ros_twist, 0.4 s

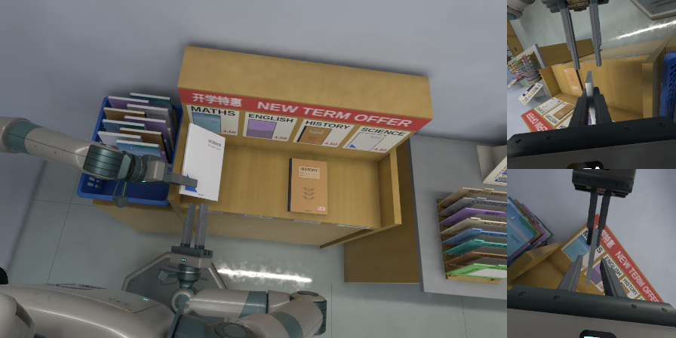R 379 -80 321, 98 12 14, 0 -75 66, 40. L 436 -46 359, 18 -65 -74, 0 75 -66, 12. Base. Camera 194 -207 1248, 35 -1 -94, 21 -97 9

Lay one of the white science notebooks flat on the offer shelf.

right_twist: {linear: {x: 0.113, y: 0.014, z: 0.016}, angular: {x: 0.00, y: 0.00, z: 0.00}}
right_gripper: {position: 0.040}
left_twist: {linear: {x: 0.001, y: 0.000, z: 0.000}, angular: {x: 0.00, y: 0.00, z: 0.00}}
left_gripper: {position: 0.000}
cmd_vel: {linear: {x: 0.000, y: 0.000}, angular: {z: 0.000}}
